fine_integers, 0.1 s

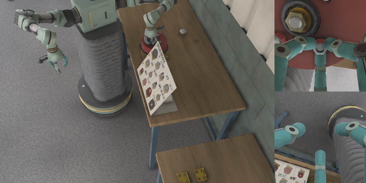R 443 -429 323, 1 1 -100, -93 36 0, 50, tips 0 -33 147, 28 16 147, -28 17 146. L 371 281 146, -6 13 -99, 95 31 -2, 13, tips 0 15 145, 12 -8 147, -12 -7 146. Base. Camera 1621 -578 1518, -52 31 -80, 51 86 0
44342,-42884,32338,-17665,25878,11,5003,0,-3340,14661,2838,1636,14660,-2845,1652,14634,37101,28120,14591,-17765,-24369,-1012,1307,0,1454,14497,1246,-812,14661,-1247,-678,14593,0,0,0

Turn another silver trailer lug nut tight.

44356,-42873,32332,-17661,25873,2,5033,0,-3373,14698,2865,1602,14679,-2846,1674,14651,37115,28074,14691,-24443,-17420,-381,0,0,22,13748,-944,609,13061,939,429,13108,-14,4,2
